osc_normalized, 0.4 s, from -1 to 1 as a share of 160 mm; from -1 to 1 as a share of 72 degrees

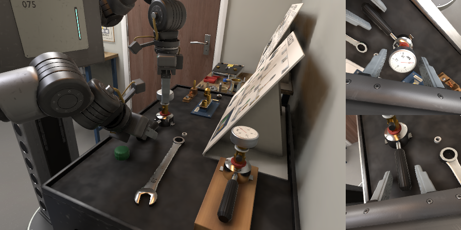R 499 -10 18, -6 74 -67, 100 8 0, 46. L 490 91 96, 0 0 -100, -62 79 0, 66. Camera 845 -392 337, -49 74 -46, 82 57 4

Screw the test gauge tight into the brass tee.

[0.001, -0.017, 0.051, 0.000, 0.000, 0.000, 0.16, 0.000, 0.000, 0.063, 0.000, -0.003, 0.000, -0.19]
